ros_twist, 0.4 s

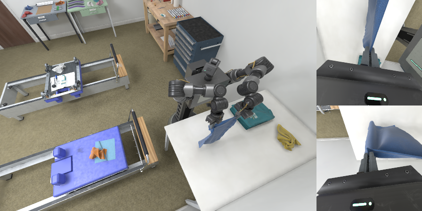R 428 -224 1226, 23 -5 -97, -13 99 -8, 4. L 438 -19 1227, 0 0 -100, -100 3 0, 3. Base. Camera 637 -698 2081, -51 20 -84, 39 92 -2

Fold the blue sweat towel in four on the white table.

right_twist: {linear: {x: 0.000, y: 0.000, z: 0.000}, angular: {x: 0.00, y: 0.00, z: 0.00}}
right_gripper: {position: 0.002}
left_twist: {linear: {x: 0.000, y: 0.000, z: 0.000}, angular: {x: 0.00, y: 0.00, z: 0.00}}
left_gripper: {position: 0.000}
cmd_vel: {linear: {x: 0.000, y: 0.000}, angular: {z: 0.000}}
